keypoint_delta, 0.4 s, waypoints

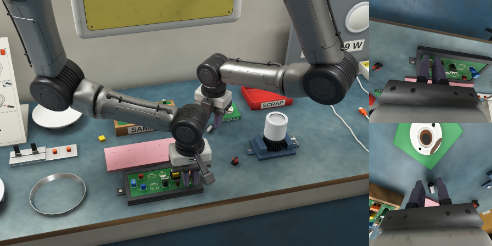R 81 850 1044, 1 100 0, 87 -1 -49, 28. L 11 834 796, 0 100 1, -98 0 -22, 11. Base. Camera 1703, 0 64 77, 100 0 0

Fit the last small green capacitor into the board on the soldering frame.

R499519500500500500500500500 L499506501510501501489501496 B500500500
